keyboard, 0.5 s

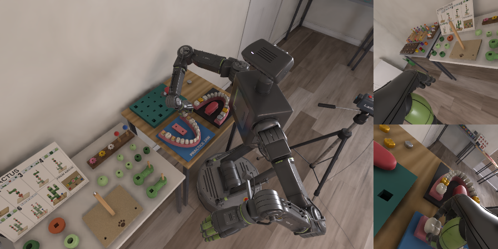R -3 1066 900, 0 100 -1, 71 1 70, 15, tips 15 27 124, 15 69 125, 6 45 64, -10 42 57, -22 42 51. L 121 797 185, 0 100 0, 98 0 18, 96, tips 15 12 123, 21 -106 124, 4 -106 125, -13 -107 122, -28 -104 102. Base. Camera 1124, 1 80 61, 100 -1 0

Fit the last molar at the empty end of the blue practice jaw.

R> f4 x15
